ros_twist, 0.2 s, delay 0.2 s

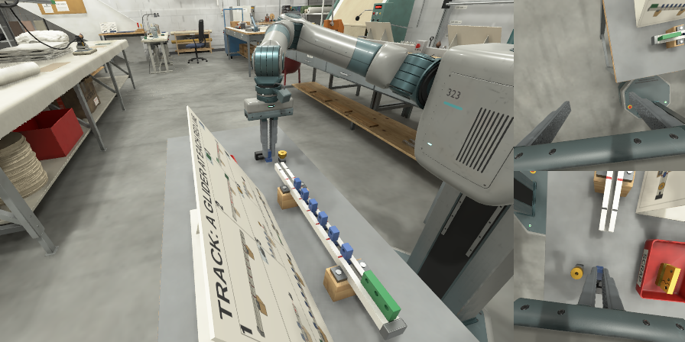R 510 -254 51, 0 0 -100, 100 5 0, 11. L 348 492 240, 0 0 -100, 0 -100 0, 128. Base. Camera 686 381 416, -18 -82 -55, -97 23 -3

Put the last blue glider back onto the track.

right_twist: {linear: {x: -0.004, y: 0.124, z: 0.028}, angular: {x: 0.00, y: 0.00, z: 0.00}}
right_gripper: {position: 0.000}
left_twist: {linear: {x: 0.001, y: 0.005, z: -0.002}, angular: {x: 0.00, y: 0.00, z: 0.00}}
left_gripper: {position: 0.128}
cmd_vel: {linear: {x: 0.000, y: 0.000}, angular: {z: 0.00}}
